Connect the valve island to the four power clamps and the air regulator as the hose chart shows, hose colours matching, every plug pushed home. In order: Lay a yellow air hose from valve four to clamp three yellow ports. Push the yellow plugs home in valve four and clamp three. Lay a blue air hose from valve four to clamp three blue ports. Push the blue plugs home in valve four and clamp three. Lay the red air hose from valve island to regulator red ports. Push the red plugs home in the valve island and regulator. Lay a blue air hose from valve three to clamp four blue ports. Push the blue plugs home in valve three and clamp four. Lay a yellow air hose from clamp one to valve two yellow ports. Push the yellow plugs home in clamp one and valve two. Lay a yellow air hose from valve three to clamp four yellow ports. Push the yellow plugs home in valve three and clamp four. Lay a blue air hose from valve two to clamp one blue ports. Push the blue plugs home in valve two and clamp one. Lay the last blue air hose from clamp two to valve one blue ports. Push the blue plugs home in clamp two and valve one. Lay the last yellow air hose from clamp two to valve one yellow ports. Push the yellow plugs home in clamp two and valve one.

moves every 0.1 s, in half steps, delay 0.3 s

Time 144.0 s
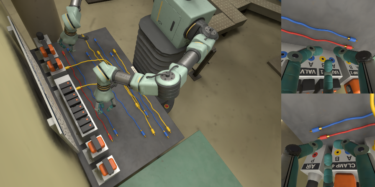C560 R417714435474595515458503409026t500479647i518511647m482511647e450638493 L485714330503595470600497501026t500521646i518489647m482490647e550636329

R481576516498542492500 L522578455508458498500
R490560507498528496500 L509564478504472500500
R497534504
hold
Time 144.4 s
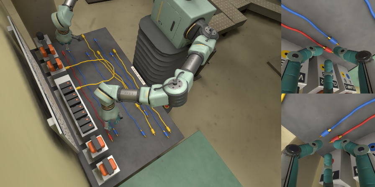C560 R413720441486597520434506425026t500479647i518511647m482511647e450642491 L494720316513597478595494529026t500521646i518489647m482490647e554639326

hold
R504498503500500500500
hold
hold
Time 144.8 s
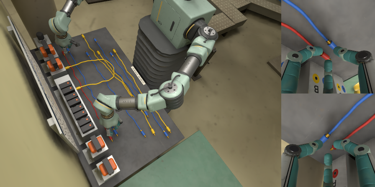C560 R411728442490597521426507433026t500479647i518511647m482511647e450647489 L495728313515597482591493540026t500521646i518489647m482490647e552645327

hold
R503496501
hold
hold
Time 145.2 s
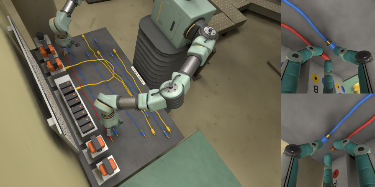C560 R411728442490597521426507433026t500479647i518511647m482511647e450647488 L495728313515597482591493540026t500521646i518489647m482490647e552645327

R501496502 L502496504
R501496502
hold
hold
hold
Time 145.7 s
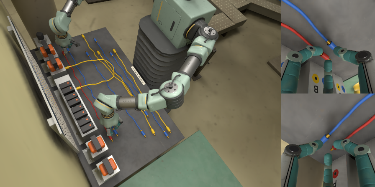C560 R411728442490597521426507433026t500479647i518511647m482511647e450647488 L495728313515597482591493540026t500521646i518489647m482490647e552645327

Lt500507501i494504501m507504501
hold
Lt500506500i494504500
Li492505499m508504499
hold
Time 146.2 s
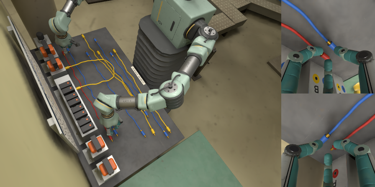C560 R411728442490597521426507433026t500479647i518511647m482511647e450647488 L495728313515597482591493540025t500524647i516491648m484491648e552645327

hold
Li498501499m502501499
hold
hold
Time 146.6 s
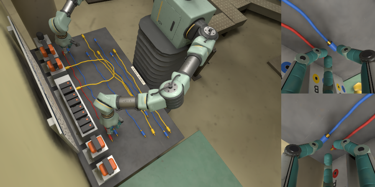C560 R411728442490597521426507433026t500479647i518511647m482511647e450647488 L495728313515597482591493540015t500528647i508496647m492495647e552645327

Rt500493500i493496501m506496501
hold
Rm506496501
Ri492496499m508495499
Ri494497499
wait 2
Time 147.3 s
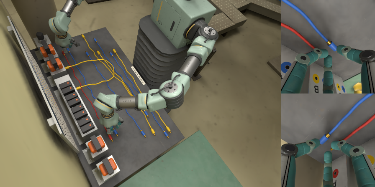C560 R411728442490597521426507433021t500472647i512507648m487507648e450647488 L495728313515597482591493540014t500528646i507496647m493496647e552645327

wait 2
R504512503 L503514501
R504528503 L504528503
R505536502 L504536503
R504534503 L504532503
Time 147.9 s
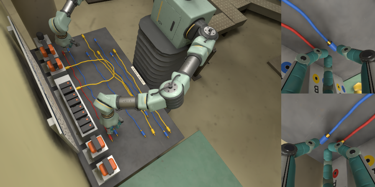C560 R411728442490597521426507433014t500472647i507504647m492504647e450647488 L495728313515597482591493540014t500528646i507496647m493496647e552645327

R504524503 L505526504
R505518504 L506518504500500500500
R504508503
hold
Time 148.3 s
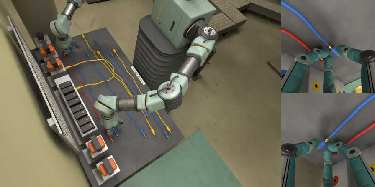C560 R411733442490597521426507433014t500472647i507504647m492504647e450650488 L495733314515597482591493540014t500528646i507496647m493496647e552648327

L503500501
hold
hold
hold
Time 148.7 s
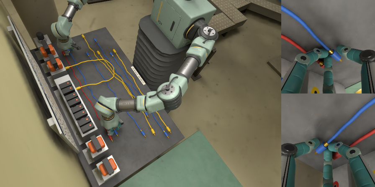C560 R411735442490597521426507433014t500472647i507504647m492504647e450652488 L495736314515597482591493540014t500528646i507496647m493496647e552650328

Li499499501
hold
Li498499501
L504500500i498498500
Li499498500
Li500497499
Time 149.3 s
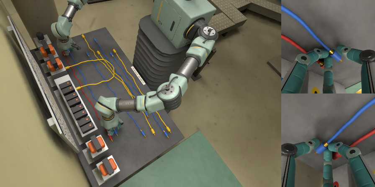C560 R411736442490597521426507433014t500472647i507504647m492504647e450652487 L495736314515597482591493540013t500528646i507497647m493496647e552650328

Li502497500
Li503497500
Li503498501
Lt500497501i503499502
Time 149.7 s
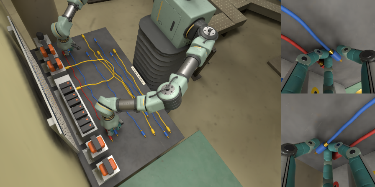C560 R411736442490597521426507433014t500472647i507504647m492504647e450652487 L495736314515597482591493540014t500528646i506496646m492496647e552650328

Li501501501
Lt500497502i499502501
Lt500497501i498503500
Lt500496501i498504500
Lt500496501i500503500
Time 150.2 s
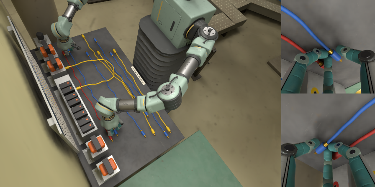C560 R411736442490597521426507433014t500472647i507504647m492504647e450652487 L495736314515597482591493540013t500526647i507495646m492496647e552650328

Lt500496501i501501501
Lt500496501i502500501
R503498501 Lt500495500i502498500
Lt500495500i502497500
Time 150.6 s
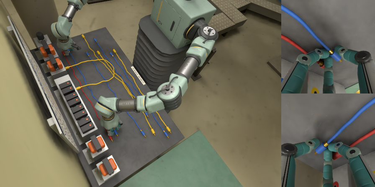C560 R411736442490597521426507433014t500472647i507504647m492504647e450652487 L495736314515597482591493540010t500524649i506497647m492496647e552650328

Lt500493499i502497500
Lt500491498i501498500m501502499
Lt500488496i500500499m501504499
Lt500487495i498502499m502505498
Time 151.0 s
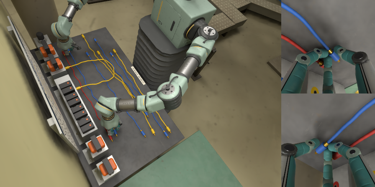C560 R412736443490597521426507433014t500472647i507504647m492504647e450652487 L496736314516597482591493541010t500522651i508495647m493495647e552650328

Rt500503502 Lt500487495i497505499m502507497
Lt500488495i499506500m503508497
Li500507500
Rt500504501 Lt500490496m504508497
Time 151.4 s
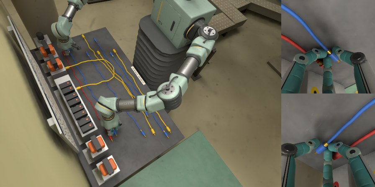C560 R412736442490597521426507433014t500472647i507504647m492504647e450652487 L496736314516597482591493541010t500518650i508493647m493494647e552650328

Rt500504501 Li500504500
Rt500504501
Rt500505501
Rt500506500
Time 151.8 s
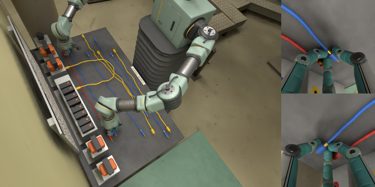C560 R412736442490597521426507433012t500475649i507504647m492504647e450652487 L495736314515597482591493540008t500518650i507495647m492494647e552650328

Rt500508498m501500499
Rt500511496i499498499m502499499
Rt500513495m502498498
Rt500513495i500496498m503496498
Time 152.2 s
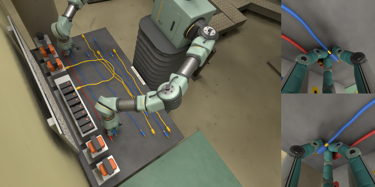C560 R412735443490597521426507433010t500478651i507505647m492504647e450652487 L495736314515597482591493540008t500518650i507495648m492494647e552650328

Rt500513495i500494498m503493498
hold
hold
R503496501 L503500501
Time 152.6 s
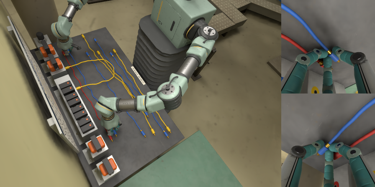C560 R412735443490597521426507433009t500483650i508506647m493507647e450652487 L495736314515597482591493540008t500518650i507495648m492494647e552650328

R503494501e500492487 L503498501
R504488500504500503500t500510496i498496499e501490484 L503492501496500497500
R504478500505500506500t500512495i498494499 L504482503491500496500
R514462502513498512500i498493499 L510466511483502493500
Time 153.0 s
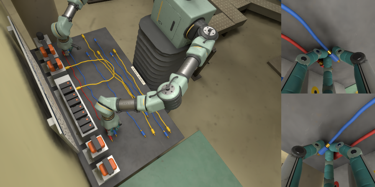C560 R411735443490597521426507433009t500483650i508506647m493507647e450652487 L495736314515597482591493540008t500518650i507495648m492494647e552650328

R528452511518498518500i498492498 L523450520477502489500
R557446523522494520500i496492496 L548442536472506489500
R583446539520492521500i497492497 L575442550473508491500
R605448552517490516500 L598448560478510493500
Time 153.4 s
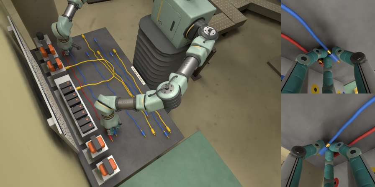C560 R412733442487596524426507433009t500483650i508506648m494507647e450649487 L496734314517596478591493541009t500518650i508494648m493494647e551648328

R618452561513488512500 L612452566483512493500i499504499e540436482
R625456564508488507500 L619456572490512494500e544436484
R626460566506486504500 L622458572495514496500e554458479
R626460566504486503500 L624460572498512496500e562474475
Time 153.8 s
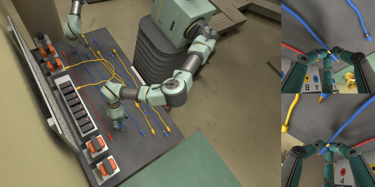C560 R425724449474590534428506430008t500483650i508506648m494507647e450636492 L508724322520590463593494537009t500518650i508494648m493494647e556635325

R627460565503486501500 L621460571499514498500e555478481
R623460561503486501500 L613462568499514498500e543474487
R609464552502484499500 L600464564499516498500
R571472525502478499500 L556470548499524498500
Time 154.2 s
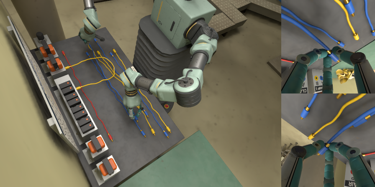C560 R445717459468589534434505425008t500483650i508506648m494507647e451628498 L527717333519589458595494530009t500518650i508494648m493494647e566628321

R526480494502470499500 L504478529500532500500
R479488459502462499500 L447488507500540500500
R449494434502456499500 L408494495501544502500
R436498418502452499500 L385498495501548502500
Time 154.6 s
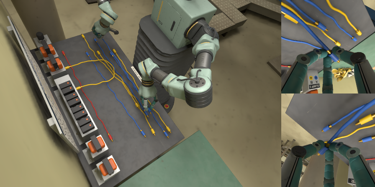C560 R461712466464588531443505418008t500483650i508506648m494507647e451623499 L541712342514588455598494519009t500518650i508494648m493494647e569624321

R439502410502450499500 L377500504503550501500
R447504406501450497500 L373502520504550503500
R455504404498450496500 L371506534505550502500e443544520
R462506403497450495500 L370506544506550504500
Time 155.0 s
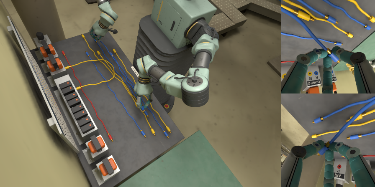C560 R453711455458588522464507407008t500483650i508506648m494507647e451626497 L526711342502589454600495494009t500518650i508494648m493494647e564627322

R466508403499450494500 L369508551508550503500
R472512402501450493500 L372510556509550500500
R478514404502452490500 L375516563510550497500
R486518406503452487500 L381520570512550496500
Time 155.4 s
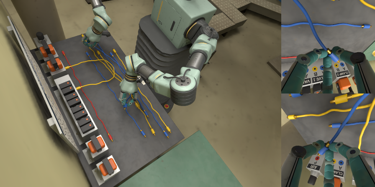C560 R446712440456589512488508401008t500483650i508506648m494507647e450630494 L507713346491590457595495470009t500518650i508494648m493494647e557632325

R491522408503452485500 L383522575513548495500
R495524411503452485500 L387524578515548495500
R496526412503452485500 L390526574514548493500
R491526421504456487500 L400528560512546494500
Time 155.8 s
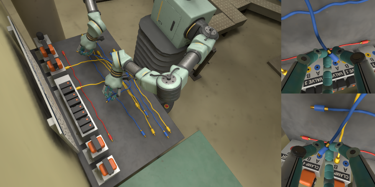C560 R441715424459591502516509402008t500483650i508506648m494507647e450636487 L485715356481592466583496444009t500518650i508494648m493494647e546639331

R486528433504458487500 L415528541512542492500
R479526450505464488500 L435528517510536493500
R474526466506468490500 L453524499508530494500
R481516480 L474516493505520497500
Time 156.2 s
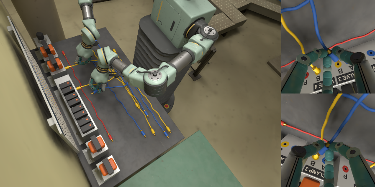C560 R440720409468595495542509410008t500483650i508506648m494507647e451643480 L467720368478595479565498424009t500518650i508494648m493494647e535646340

R491508491501488497500 L490508494
hold
hold
hold
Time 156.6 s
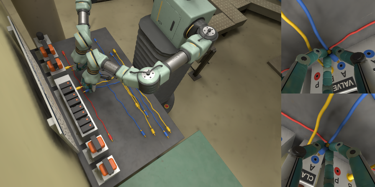C560 R436725402476597493558509419008t500483650i508506648m494507647e452649475 L457725370479597488550500414009t500518650i508494648m493494647e531653346

hold
hold
hold
R501498502
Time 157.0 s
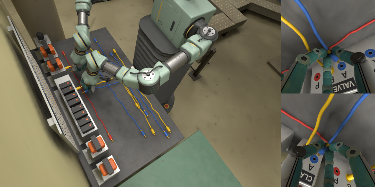C560 R436725402476597492560508420008t500483650i508506648m494507647e452649475 L457725370479597488549500413009t500518650i508494648m493494647e531653345

L503496501500502500500
hold
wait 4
R495498496499502503500 L495498496
R488498490497504504500 L487498493502498499500
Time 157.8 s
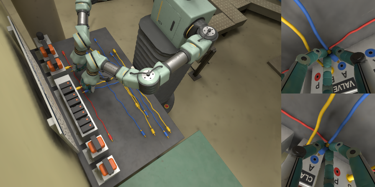C560 R436725402476597492560508420008t500483650i508506648m494507647e452649475 L457725370479597489548500412009t500518650i508494648m493494647e531653345

R483498484495504503500 L482498491503498496500
R481498485495504503500 L480496492
R483496488 L484496490
R488496490 L487496493
R492496493 L493498495
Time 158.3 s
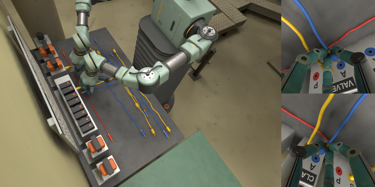C560 R434725400475596491559508419008t500483650i508506648m494507647e453650474 L455725369480597489549500413009t500518650i508494648m493494647e530654347

R495496494498500501500 L494498496
R493496495497500504500 L495496494499500503500
R493496495 L493496495498500505500
R494496496497500504500 L495496494496500506500
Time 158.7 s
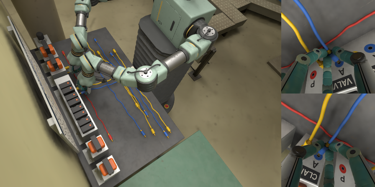C560 R431725398474596490558507419008t500483650i508506648m494507647e453651473 L452725367481598490549500413009t500518650i508494648m493494647e529654349

R494496496497500504500 L495496496496500506500
R495496496 L495496496
hold
hold
